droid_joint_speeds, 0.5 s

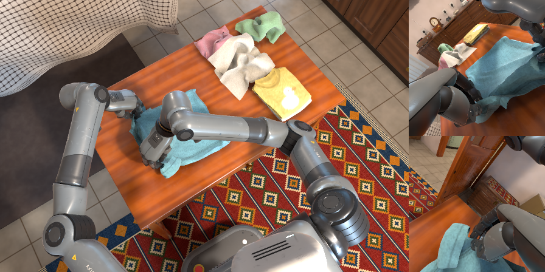R joints 47 29 -40 109 79 -84 -31, 478 48 851, 0 -1 -100, -19 98 -1, 0, tips 18 45 120, 25 59 124, 6 57 123, -13 54 121. L joints 69 37 -52 67 102 -76 -56, 654 60 852, 0 0 -100, 5 100 0, 0, tips 15 -45 120, 24 -57 124, 6 -57 123, -13 -54 120. Torso joints 542. Base. Camera 143 74 1834, 32 -17 -93, -50 -87 -1

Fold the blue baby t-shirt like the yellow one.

[0.11, 0.01, 0.11, 0.10, 0.06, -0.10, 0.27, 1.00, 0.000, 0.000, 0.000, 0.000, 0.000, 0.000, 0.000, 0.000, 0.000, 0.000, 0.000, 0.000, 0.16, 0.05, 0.02, -0.03, 0.07, -0.08, 0.11, 1.00, 0.000, 0.000, 0.000, 0.000, 0.000, 0.000, 0.000, 0.000, 0.000, 0.000, 0.000, 0.000, 0.001, 0.000, 0.000, 0.000]
